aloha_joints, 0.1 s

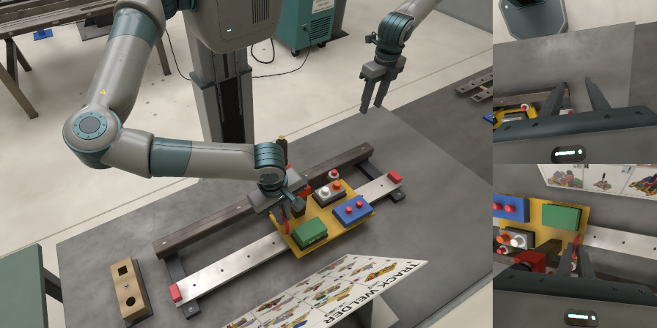R joints 70 42 -91 102 -102 70 62, 584 -174 106, 1 19 -98, -3 -98 -19, 12. L joints 90 59 -111 134 74 -75 75, 424 285 177, 0 0 -100, 4 100 0, 50. Torso joints 830. Base. Camera 926 -448 835, -58 30 -76, 51 86 -5
[1.566, 1.028, -1.936, 2.343, 1.299, -1.312, 1.314, 0.39, 1.230, 0.729, -1.580, 1.775, -1.787, 1.218, 1.084, 0.09, 0.830, 0.000, 0.000, 0.000]

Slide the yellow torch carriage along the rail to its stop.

[1.567, 1.025, -1.935, 2.345, 1.300, -1.314, 1.318, 0.39, 1.243, 0.841, -1.598, 1.779, -1.752, 1.203, 0.987, 0.00, 0.830, 0.000, 0.000, 0.000]
